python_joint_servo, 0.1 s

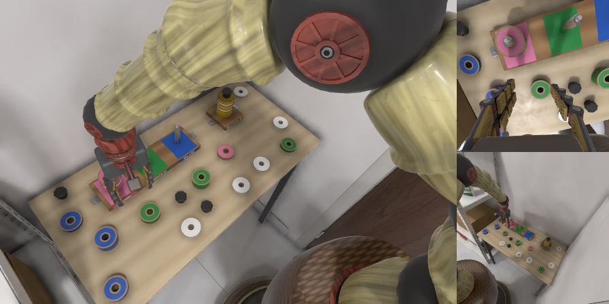R joints -40 21 33 87 0 38 30, 479 374 112, 0 0 -100, 16 -99 0, 65. Torso joints 255. Base. Camera 113 351 793, 48 -30 -82, -37 -92 12
arm.servo_j([-0.693, 0.373, 0.579, 1.520, 0.003, 0.659, 0.531])
arm.gripper.move(0.065)
torso.move(0.255)
base.move(0.000, 0.000, 0.000)

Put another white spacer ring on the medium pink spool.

arm.servo_j([-0.677, 0.279, 0.629, 1.642, -0.001, 0.595, 0.544])
